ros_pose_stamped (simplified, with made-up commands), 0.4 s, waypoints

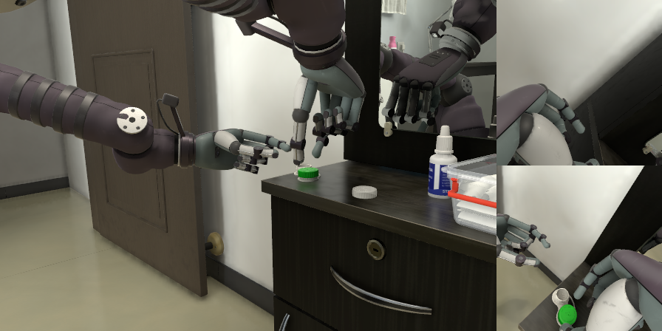R 681 -394 664, 1 21 -98, 100 -6 0, 21, tips 15 16 139, 15 69 140, 7 35 80, -9 32 70, -22 32 63. L 767 -293 644, 10 -99 -12, -99 -10 0, 22, tips 15 -15 140, 15 -69 141, 6 -35 80, -9 -32 70, -22 -32 63. Camera 92 -680 789, 81 54 -21, 55 -84 -4
right_pose: {position: {x: 0.6809, y: -0.3942, z: 0.6639}, orientation: {x: -0.723, y: -0.683, z: -0.076, w: 0.073}}
right_gripper: {position: 0.0210}
right_thumb: {thumb_x: 0.0151, thumb_y: 0.0158, thumb_z: 0.1394}
right_index: {index_x: 0.0149, index_y: 0.0686, index_z: 0.1404}
right_middle: {middle_x: 0.0065, middle_y: 0.0351, middle_z: 0.0801}
right_ring: {ring_x: -0.0089, ring_y: 0.0322, ring_z: 0.0703}
right_little: {little_x: -0.0223, little_y: 0.0317, little_z: 0.0628}
left_pose: {position: {x: 0.7668, y: -0.2930, z: 0.6438}, orientation: {x: 0.555, y: -0.500, z: 0.493, w: 0.446}}
left_gripper: {position: 0.0225}
left_thumb: {thumb_x: 0.0149, thumb_y: -0.0146, thumb_z: 0.1399}
left_index: {index_x: 0.0151, index_y: -0.0692, index_z: 0.1406}
left_middle: {middle_x: 0.0064, middle_y: -0.0350, middle_z: 0.0798}
left_ring: {ring_x: -0.0087, ring_y: -0.0322, ring_z: 0.0698}
left_little: {little_x: -0.0224, little_y: -0.0317, little_z: 0.0626}

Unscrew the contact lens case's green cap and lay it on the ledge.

right_pose: {position: {x: 0.6831, y: -0.3953, z: 0.6606}, orientation: {x: -0.722, y: -0.683, z: -0.076, w: 0.073}}
right_gripper: {position: 0.0216}
right_thumb: {thumb_x: 0.0150, thumb_y: 0.0158, thumb_z: 0.1394}
right_index: {index_x: 0.0149, index_y: 0.0688, index_z: 0.1404}
right_middle: {middle_x: 0.0065, middle_y: 0.0349, middle_z: 0.0798}
right_ring: {ring_x: -0.0089, ring_y: 0.0322, ring_z: 0.0700}
right_little: {little_x: -0.0223, little_y: 0.0317, little_z: 0.0624}
left_gripper: {position: 0.0223}
left_thumb: {thumb_x: 0.0151, thumb_y: -0.0146, thumb_z: 0.1400}
left_index: {index_x: 0.0151, index_y: -0.0696, index_z: 0.1412}
left_middle: {middle_x: 0.0059, middle_y: -0.0349, middle_z: 0.0797}
left_ring: {ring_x: -0.0087, ring_y: -0.0322, ring_z: 0.0699}
left_little: {little_x: -0.0223, little_y: -0.0317, little_z: 0.0627}
